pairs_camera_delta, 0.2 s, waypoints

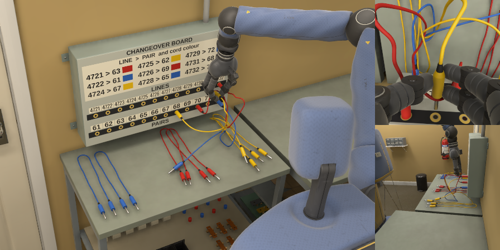R 116 -119 1996, -10 70 71, -89 25 -38, 8, tips 0 -15 176, 15 15 178, -15 16 177. Base. Camera 1312, 3 -80 -60

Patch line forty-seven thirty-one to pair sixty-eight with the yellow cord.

position x=-1 y=-1 z=+2 rotation rx=+0.5 ry=-0.3 rz=+0.4 grip=-8 thumb thumb_x=+0 thumb_y=+16 thumb_z=-7 index index_x=+0 index_y=-13 index_z=-5 middle middle_x=+0 middle_y=-11 middle_z=-4 | base forward=+0 left=+0 turn_left=+0.0
